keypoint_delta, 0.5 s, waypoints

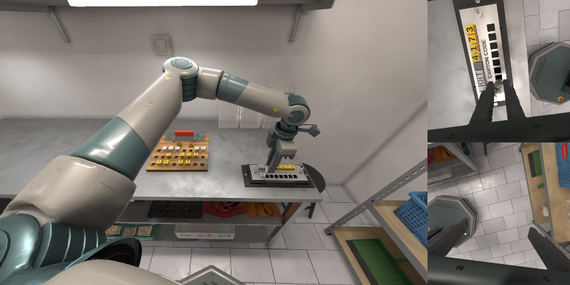R 569 314 -28, 0 100 0, 91 0 -41, 128. L 230 461 375, -1 100 0, -2 0 -100, 20. Base. Head 24 41. Camera 551, 0 66 76, 100 0 0

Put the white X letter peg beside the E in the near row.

R499500500500499501500499501 L505519499503500521502500481 B500500500 E499500
